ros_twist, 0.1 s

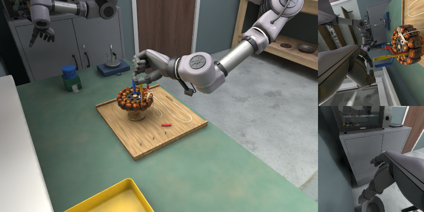R 498 -439 142, 44 -37 -82, -64 -77 0, 96, tips 15 -12 123, 26 105 124, 5 106 125, -16 106 122, -40 102 103. L 339 306 215, 85 -38 -37, 33 92 -20, 0, tips 16 -36 109, 22 -56 109, 5 -44 74, -11 -40 66, -27 -38 60. Base. Camera 614 874 556, -45 -67 -58, -83 56 0

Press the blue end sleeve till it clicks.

right_twist: {linear: {x: 0.000, y: 0.000, z: 0.000}, angular: {x: 0.00, y: 0.00, z: 0.00}}
right_gripper: {position: 0.096}
right_thumb: {thumb_x: 0.000, thumb_y: 0.000, thumb_z: 0.000}
right_index: {index_x: 0.000, index_y: 0.000, index_z: 0.000}
right_middle: {middle_x: 0.000, middle_y: 0.000, middle_z: 0.000}
right_ring: {ring_x: 0.000, ring_y: 0.000, ring_z: 0.000}
right_little: {little_x: 0.000, little_y: 0.000, little_z: 0.000}
left_twist: {linear: {x: 0.005, y: 0.008, z: -0.034}, angular: {x: 0.04, y: 0.01, z: 0.00}}
left_gripper: {position: 0.000}
left_thumb: {thumb_x: 0.000, thumb_y: 0.000, thumb_z: 0.000}
left_index: {index_x: 0.000, index_y: 0.000, index_z: 0.000}
left_middle: {middle_x: 0.000, middle_y: 0.000, middle_z: 0.000}
left_ring: {ring_x: 0.000, ring_y: 0.000, ring_z: 0.000}
left_little: {little_x: 0.000, little_y: 0.000, little_z: 0.000}
cmd_vel: {linear: {x: 0.000, y: 0.000}, angular: {z: 0.00}}
